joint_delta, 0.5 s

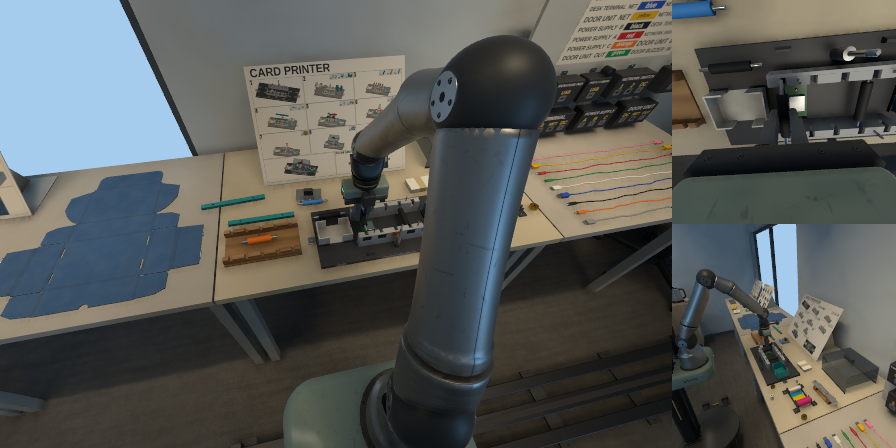R joints 19 26 17 113 -11 43 4, 504 -39 81, 0 0 -100, 0 -100 0, 14. Torso joints 445. Base. Head -11 50. Camera 8 135 671, 62 -13 -77, -20 -98 0

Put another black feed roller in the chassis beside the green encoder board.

R501501498502499498499486 B500500500
